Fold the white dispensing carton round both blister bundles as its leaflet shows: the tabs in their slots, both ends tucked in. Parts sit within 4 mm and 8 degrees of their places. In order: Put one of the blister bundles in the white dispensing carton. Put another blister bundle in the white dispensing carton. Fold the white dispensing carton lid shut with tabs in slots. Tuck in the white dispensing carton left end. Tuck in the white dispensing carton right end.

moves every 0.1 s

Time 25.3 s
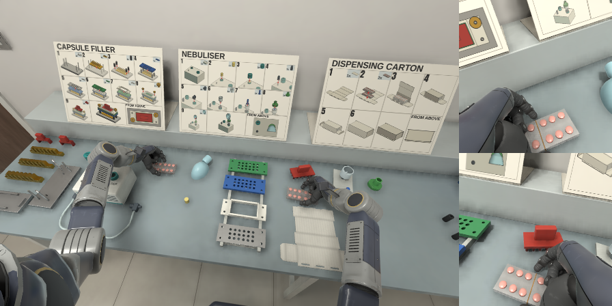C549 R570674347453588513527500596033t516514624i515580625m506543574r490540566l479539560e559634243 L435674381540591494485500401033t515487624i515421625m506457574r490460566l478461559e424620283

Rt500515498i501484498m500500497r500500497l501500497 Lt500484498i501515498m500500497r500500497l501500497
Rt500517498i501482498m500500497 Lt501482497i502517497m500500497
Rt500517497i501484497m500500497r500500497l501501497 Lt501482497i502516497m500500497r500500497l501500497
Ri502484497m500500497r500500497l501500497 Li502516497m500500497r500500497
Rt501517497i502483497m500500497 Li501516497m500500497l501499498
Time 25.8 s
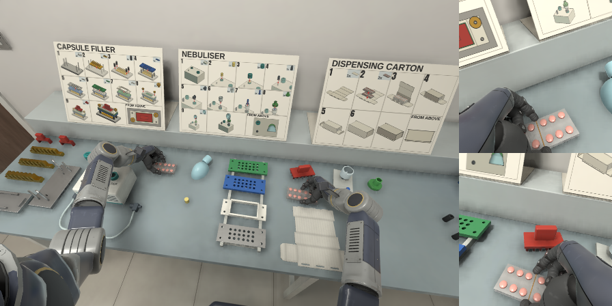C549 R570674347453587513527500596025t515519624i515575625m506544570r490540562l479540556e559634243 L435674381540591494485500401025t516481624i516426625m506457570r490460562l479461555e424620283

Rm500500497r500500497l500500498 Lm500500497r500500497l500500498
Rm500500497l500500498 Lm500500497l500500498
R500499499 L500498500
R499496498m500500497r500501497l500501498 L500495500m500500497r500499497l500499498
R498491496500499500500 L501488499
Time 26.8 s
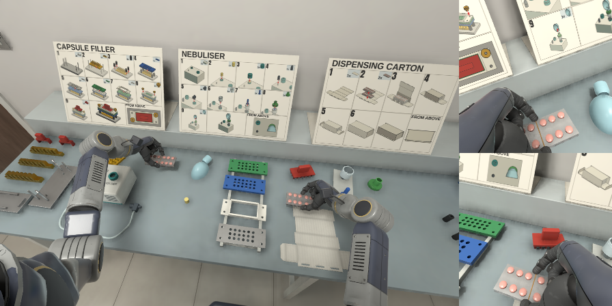C549 R565664334454588511523500597026t515519624i516575625m506545563r490542557l478541551e555635232 L439658377540592494486500401026t516481624i515426625m506455563r490459557l478459551e424622278

R484488455500497501500 L532478468
R483490454499496500500 L535485465
R483492454499496500500 L537490464
R484494457500497501500 L537493463
R486496462500497501500 L537495463
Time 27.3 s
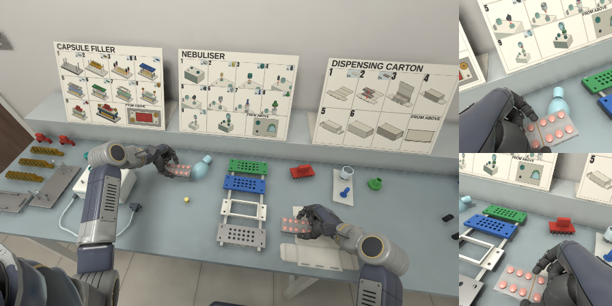C549 R555659310453588509518500598026t515519624i516575625m506545563r490543556l478541551e547631210 L458650358540592494486500401026t516481624i515426625m506455563r490457556l478459551e435631263

R488497468 L537496464
R491498476500498500500 L537497464
R494499483 L537498463
R497499489 L537498463
R499499495500499501500 L537499464
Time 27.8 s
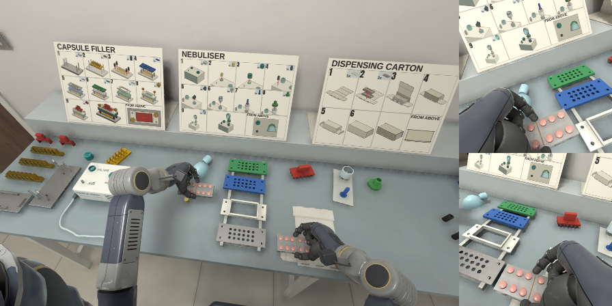C549 R551658298452588507515500599026t515519624i516575625m506545563r490543556l478541551e542625198 L478649338540592494486500401026t516481624i515426625m506455563r490457556l478459551e450635245

L537500464
L537501463
L536501463
L536502463e521485458
L535503464
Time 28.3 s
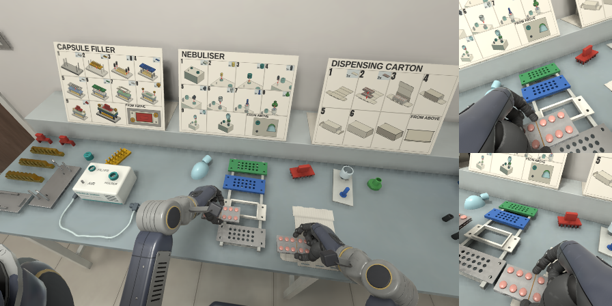C549 R550658298452587507514500599026t515519624i516575625m506545563r490543556l478541551e542625198 L498649317540592494486500401026t516481624i515426625m506455563r490457556l478459551e462630222

L533505467e507483464
R499500499 L528509472e496487472
L521513478e496489478
L513515486e499492484
Rt502517497 L506514494
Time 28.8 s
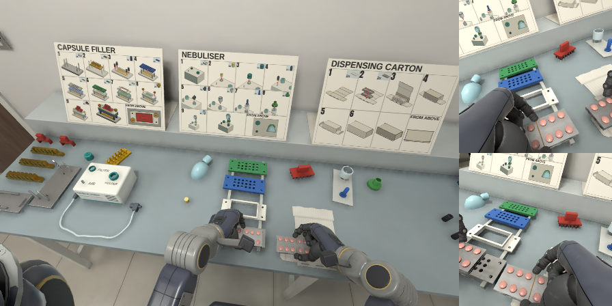C549 R550658298452587507514500599026t515519624i516575625m506545563r490543556l478541551e542625198 L512655304540592494485500401026t516481624i515426625m506455563r490457556l478459551e463623208

L501510498
L499505499
hold
hold
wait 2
Rt502516497i501484497
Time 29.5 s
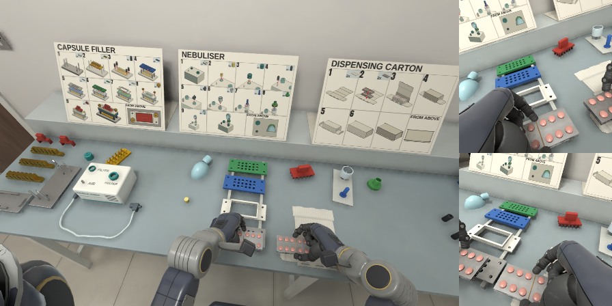C549 R550658298452587507514500599026t516519624i516575625m506545563r490543556l478541551e542625198 L512658303540592494485500401026t516481624i515426625m506455563r490457556l478459551e462622207

L500500501
hold
hold
Rt500515497i501485497 L499499499
R499500499
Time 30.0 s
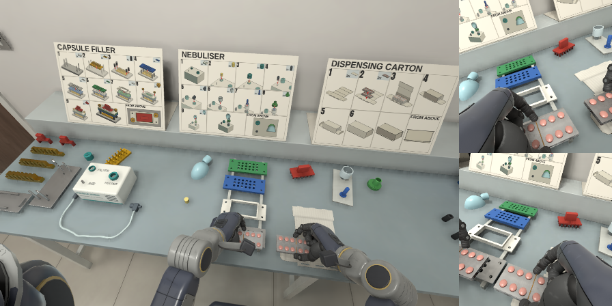C549 R550658298452587507514500599026t517519624i515575625m506545563r490543556l478541551e542625198 L512658303540592494485500401026t516481624i515426625m506455563r490457556l478459551e462622208

Ri502486497
Rt500514497 Le492503502
R500500500t500512498i502488498
Rt501515497i502485497 Lt500483497l500499500
Rt501517497i502484497
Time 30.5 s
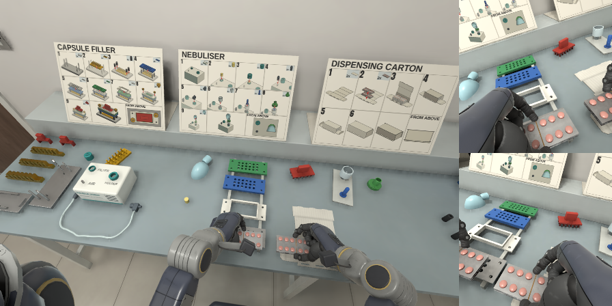C549 R550659298452587507514500599026t516519624i515575625m506545563r490543556l478541551e542625198 L512658303540592494485500401026t515481624i515426625m506455563r490457556l478458551e461623208

Ri502483497
hold
hold
B500499500
B500493500
Rt500516497i501484497 B500481500
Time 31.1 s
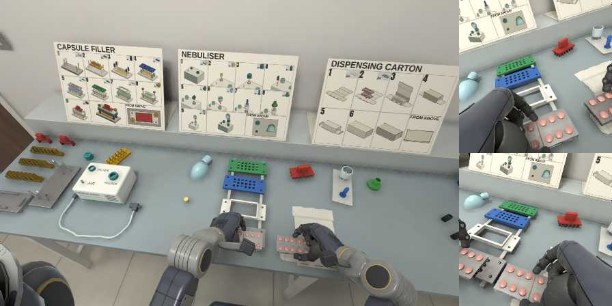C549 R551658298452587507514500599026t516519624i516575626m506545563r490543556l478541551e543625198 L512658303540591494485500401026t515481624i515426625m506455563r490457556l478458551e462623208

R502500499500500500500 B501469501
B502458501
Rt501514497i502485497 B502450501
Rt501509499i502490499 B501444501
Rt500505499i501494499 B501442501
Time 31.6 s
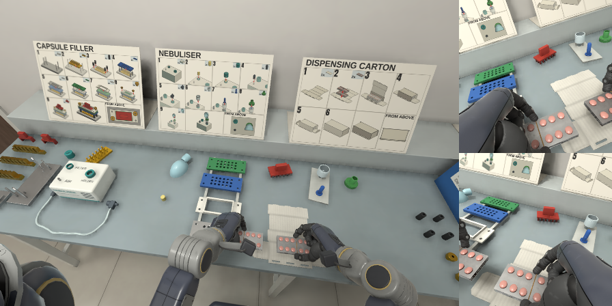C549 R551659298452587507514500599026t515519624i515575625m506545563r490543556l478541551e546625198 L512658303540592494485500401026t515481624i515426625m506455563r490457556l478458551e464623208

Rt500507499i500493499m500500501r500500501 B502442501
Rt500510498i500491498 B502445501
Rt501513498i501488498 B501450501
Rt501515497i502486497m500500499r500500499 B501458501
Rt501517497i502484497 B501468501
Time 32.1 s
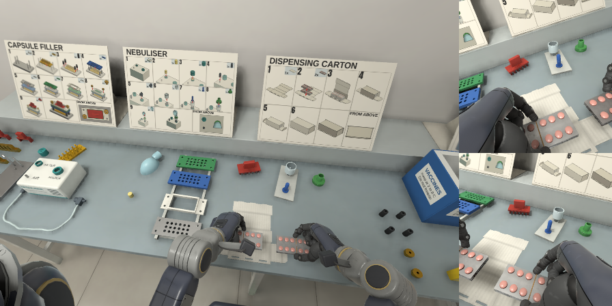C549 R550659298452587507514500599026t515519624i515575625m506545564r490543557l478541551e541625198 L511658303539592494485500401026t515481624i515426625m506455563r490457556l478458551e459623208

Ri502483497 B500480500
hold
hold
hold
Lt502484497i502515497
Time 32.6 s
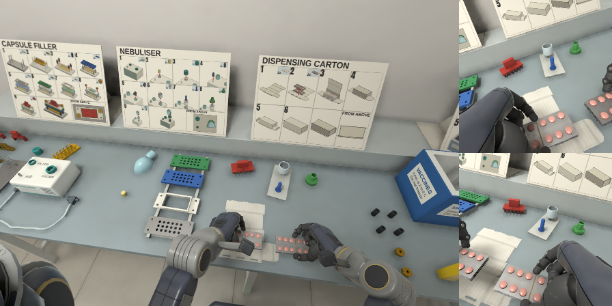C549 R550658298452588507514500599026t515519624i515575625m506545563r490543556l478541551e543625198 L512658303540591494485500401026t515481624i515426625m506455563r490457556l478458551e461623208

Rt501515497i502485497
hold
hold
hold
hold
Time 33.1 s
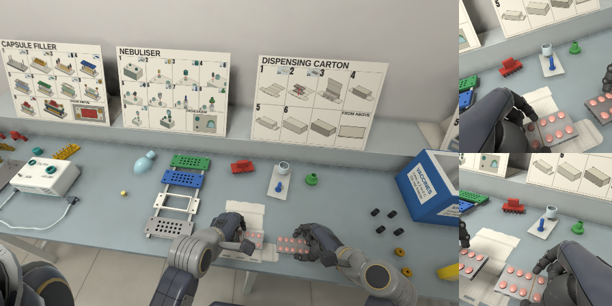C549 R550659298452587507514500599026t515519624i516575625m506545563r490543556l478541551e542625198 L512658303540592494485500401026t515481624i515425625m506455563r490457556l478458551e460623208

L498505498
L498512497
L498521496
L498527497
L498526498
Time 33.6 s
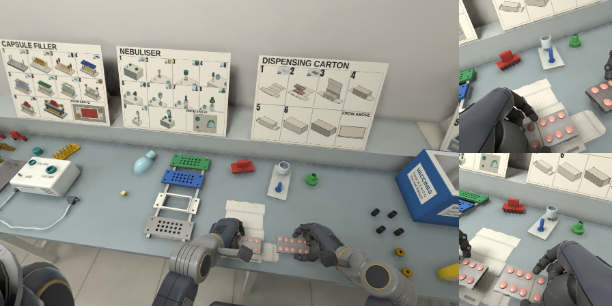C549 R550659298452587507514500599026t515519624i516575625m506545563r490543556l478541551e542625198 L511667302540592494485500401026t515481624i515425625m506455563r490457556l478458551e460622206

L499521499
L500513500
L500507500t501487498i501512498
Lt500496500i500504500
L499501499t500501500i500499500
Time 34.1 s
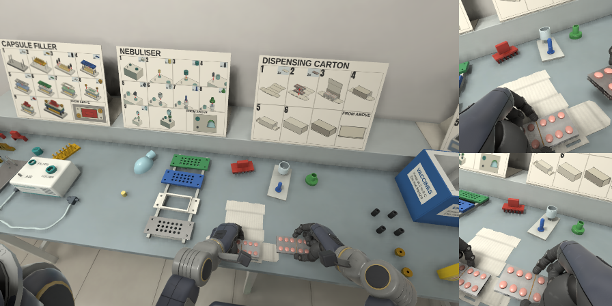C549 R550659298452587507514500599026t515519624i516575625m506545563r490543556l478541551e542625198 L511674302540592494485500401026t515481624i515425625m506455563r490457556l478458551e459622207

L499500499t500502500i500498500
Lt500503500i500497500
Lt500504500i500496500
Lt500509500i500491500m500501505r500502504l501502502
Li500493500m500500506r500501504l500501503
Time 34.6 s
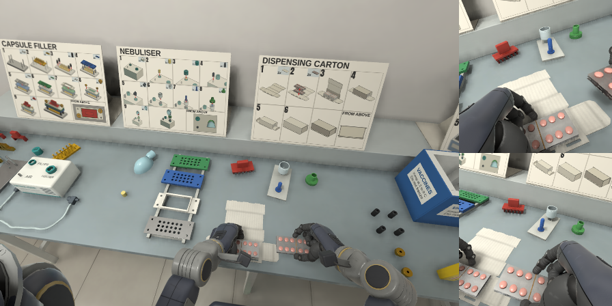C549 R550659298452587507514500599026t515519624i516575625m506545563r490543556l478541551e542625198 L511674302540592494485500401032t515485625i515421625m506455563r490457556l478458551e459622207

Lt500505500m500500506r500502507l500501504
Lm500500506l500501503
Lm500501505r500500504l501503504
Lr500500502l501502503
Rt502516497i501485497 Lm500500502r500500502l501500504
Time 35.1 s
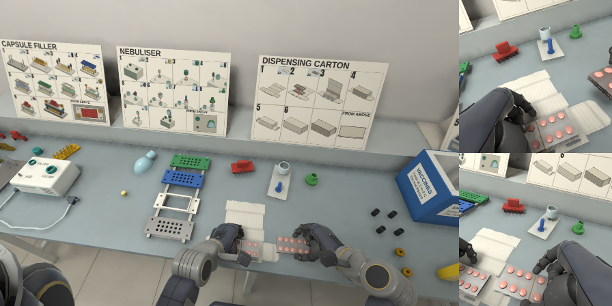C549 R550659298452587507514500599026t515519624i516575625m506545563r490543556l478541551e542625198 L511674302540592494485500401041t515492625i515415625m506457573r490459564l478461557e459622207

L500498500l500500502
L499495500r500500502
L495488500l500500501
R499500500 L490480500
R493500500 L478478502
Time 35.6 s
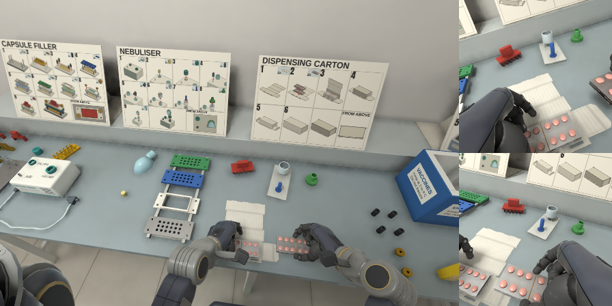C549 R550659298452587507514500599026t516519624i515575625m506545563r490543556l478541551e542625198 L509668303540592494485500401041t515492625i515415625m506456574r490459566l479461560e459622206

R486500501t501515497i502486497 L466481504t500497500i500504500
R478500502 L459487505t500489500i500512500
R469501502 L458493506i500512500e501501502
R461503503t501516497i501485497 L463499505t500490500i500512500
R455503504t501517497i501484497 L470504504t500491500i500507500
